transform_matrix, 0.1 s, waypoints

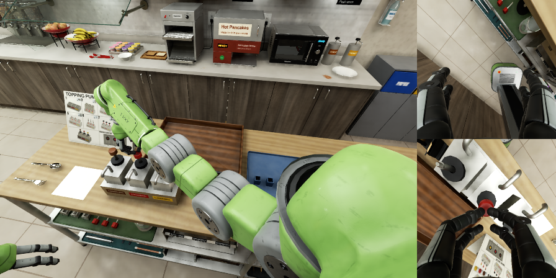R 687 -85 245, 0 0 -100, -3 100 0, 3, tips 19 -10 144, 18 9 144, -18 14 147, -18 -14 146. L 468 319 189, 0 0 -100, 0 -100 0, 126, tips 18 74 147, 18 -74 147, -18 -74 147, -18 74 147. Base. Head -35 45. Camera 98 -45 804, 58 -41 -71, -57 -82 0
right matrix: -1.000 -0.028 0.005 0.687 -0.028 1.000 -0.004 -0.085 -0.004 -0.004 -1.000 0.245; gripper: 0.003; thumb: 0.019 -0.010 0.144; index: 0.018 0.009 0.144; middle: -0.018 0.014 0.147; ring: -0.018 -0.014 0.146
left matrix: 1.000 -0.001 0.001 0.468 -0.001 -1.000 0.001 0.319 0.001 -0.001 -1.000 0.189; gripper: 0.126; thumb: 0.018 0.074 0.147; index: 0.018 -0.074 0.147; middle: -0.018 -0.074 0.147; ring: -0.018 0.074 0.147
base: 0.000 0.000 0.000
head: -0.611 0.785

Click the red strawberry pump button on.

right matrix: -1.000 -0.026 -0.002 0.687 -0.026 1.000 0.002 -0.085 0.002 0.002 -1.000 0.233; gripper: 0.024; thumb: 0.019 -0.019 0.148; index: 0.018 0.021 0.148; ring: -0.018 -0.015 0.147
left matrix: 1.000 -0.001 0.000 0.469 -0.001 -1.000 0.002 0.318 0.000 -0.002 -1.000 0.189
head: -0.608 0.786
